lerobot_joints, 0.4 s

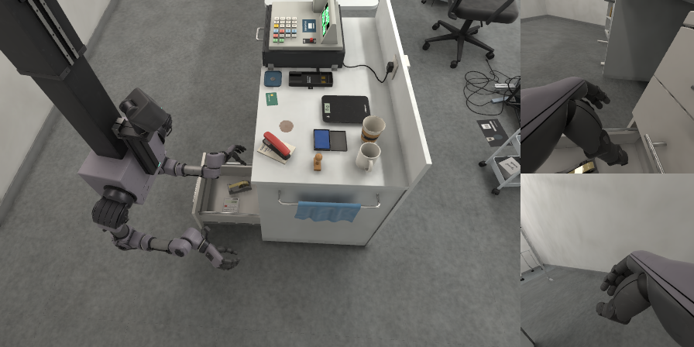R joints -21 -1 127 155 36 -96, 470 -182 474, 79 32 -52, 49 -85 21, 20, tips 15 29 124, 22 64 125, 5 64 126, -12 65 122, -32 66 110. L joints -22 -5 119 -51 -73 128, 351 386 427, 67 18 -72, 33 -94 7, 84, tips 15 3 125, 25 -96 126, 5 -96 125, -15 -97 122, -38 -92 108. Torso joints 18. Base. Camera 733 -558 1888, -15 50 -85, 97 23 -4
{"right_j1.pos": -20.6, "right_j2.pos": -1.1, "right_j3.pos": 127.1, "right_j4.pos": 154.8, "right_j5.pos": 36.4, "right_j6.pos": -96.2, "right_grip.pos": 21, "right_thumb_x.pos": 14.8, "right_thumb_y.pos": 29.3, "right_thumb_z.pos": 124.2, "right_index_x.pos": 22.0, "right_index_y.pos": 64.0, "right_index_z.pos": 125.0, "right_middle_x.pos": 5.0, "right_middle_y.pos": 64.3, "right_middle_z.pos": 125.5, "right_ring_x.pos": -12.3, "right_ring_y.pos": 64.7, "right_ring_z.pos": 121.7, "right_little_x.pos": -32.0, "right_little_y.pos": 65.8, "right_little_z.pos": 109.6, "left_j1.pos": -21.6, "left_j2.pos": -4.6, "left_j3.pos": 118.9, "left_j4.pos": -51.1, "left_j5.pos": -73.2, "left_j6.pos": 127.9, "left_grip.pos": 88, "left_thumb_x.pos": 15.1, "left_thumb_y.pos": 3.0, "left_thumb_z.pos": 124.7, "left_index_x.pos": 25.0, "left_index_y.pos": -96.2, "left_index_z.pos": 125.7, "left_middle_x.pos": 5.0, "left_middle_y.pos": -96.4, "left_middle_z.pos": 125.4, "left_ring_x.pos": -15.2, "left_ring_y.pos": -96.5, "left_ring_z.pos": 121.8, "left_little_x.pos": -37.5, "left_little_y.pos": -92.1, "left_little_z.pos": 107.9, "t1.pos": 17.6, "forward.pos": 0.0, "left.pos": 0.0, "turn_left.pos": 0.0}

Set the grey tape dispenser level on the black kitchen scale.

{"right_j1.pos": -20.5, "right_j2.pos": -1.0, "right_j3.pos": 127.0, "right_j4.pos": 154.8, "right_j5.pos": 36.4, "right_j6.pos": -96.1, "right_grip.pos": 21, "right_thumb_x.pos": 14.6, "right_thumb_y.pos": 28.8, "right_thumb_z.pos": 123.8, "right_index_x.pos": 21.9, "right_index_y.pos": 64.2, "right_index_z.pos": 125.0, "right_middle_x.pos": 5.0, "right_middle_y.pos": 63.9, "right_middle_z.pos": 125.2, "right_ring_x.pos": -11.9, "right_ring_y.pos": 64.9, "right_ring_z.pos": 121.8, "right_little_x.pos": -32.1, "right_little_y.pos": 66.3, "right_little_z.pos": 109.5, "left_j1.pos": -19.3, "left_j2.pos": -6.9, "left_j3.pos": 106.6, "left_j4.pos": -51.4, "left_j5.pos": -81.7, "left_j6.pos": 130.2, "left_grip.pos": 88, "left_thumb_x.pos": 15.2, "left_thumb_y.pos": 3.0, "left_thumb_z.pos": 124.7, "left_index_x.pos": 24.7, "left_index_y.pos": -96.2, "left_index_z.pos": 125.7, "left_middle_x.pos": 5.0, "left_middle_y.pos": -96.7, "left_middle_z.pos": 125.4, "left_ring_x.pos": -15.0, "left_ring_y.pos": -96.9, "left_ring_z.pos": 121.7, "left_little_x.pos": -37.7, "left_little_y.pos": -94.9, "left_little_z.pos": 106.7, "t1.pos": 17.6, "forward.pos": 0.1, "left.pos": 0.1, "turn_left.pos": 0.0}
